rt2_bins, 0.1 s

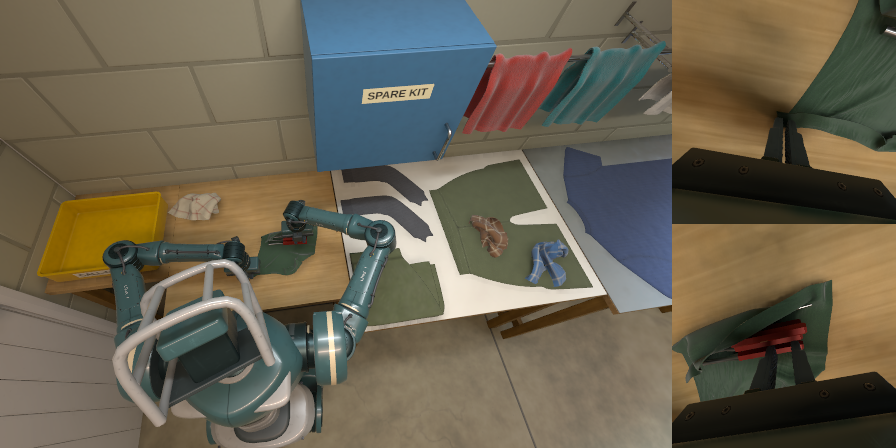R 470 -129 26, 0 0 -100, 1 -100 0, 20. L 344 61 15, 1 1 -100, 1 -100 -1, 5. Base. Camera -56 -201 1080, 49 -6 -87, -9 -100 2

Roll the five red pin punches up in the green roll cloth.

0 128 128 128 128 128 128 208 128 128 128 128 128 128 237 128 128 128
